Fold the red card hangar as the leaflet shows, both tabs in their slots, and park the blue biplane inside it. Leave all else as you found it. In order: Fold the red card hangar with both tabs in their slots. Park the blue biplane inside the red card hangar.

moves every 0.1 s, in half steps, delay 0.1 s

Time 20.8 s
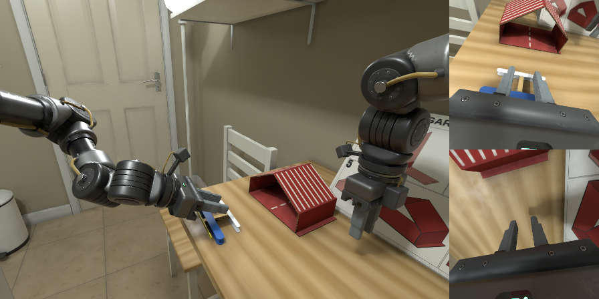C522 R570581339500600501588500548027e583490283 L502584365580547536541500409035e402540389

hold
hold
L500498497
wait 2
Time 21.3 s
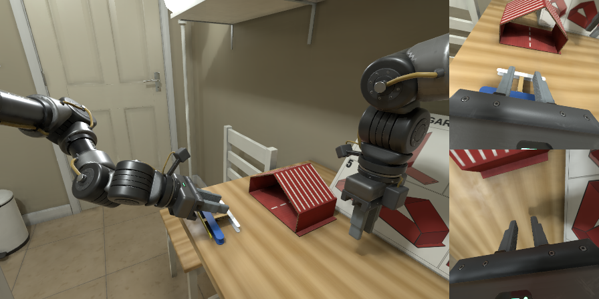C522 R570581339500600501588500548027e583490283 L502583365580547536541500409035e402540389

L499498498
hold
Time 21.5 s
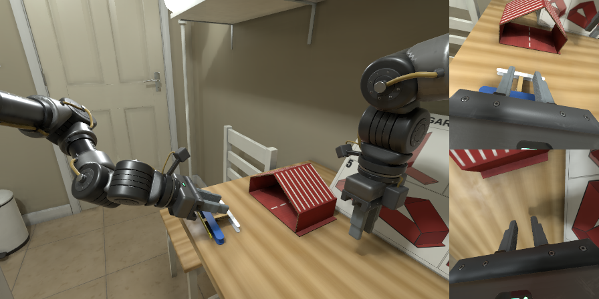C522 R570581339500600501588500548027e583490283 L502583365580547536541500409035e402540389

hold
L498512501
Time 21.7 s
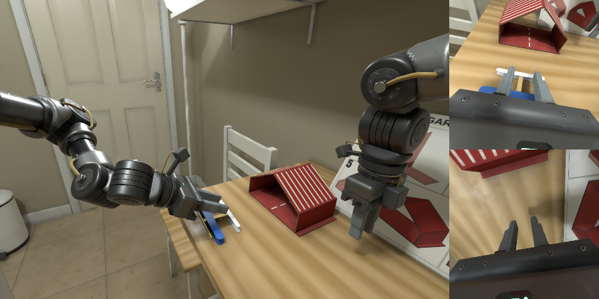C522 R570581339500600501588500548027e583490283 L502583365580547536541500409035e402540389

L497524500
L497530500
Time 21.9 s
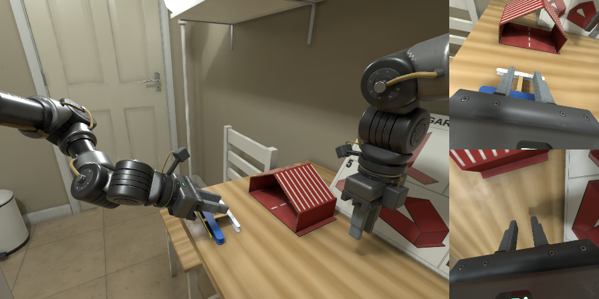C522 R570581339500600501588500548027e583490283 L501584365580547536541500409035e401542388

L499528498
L500524500
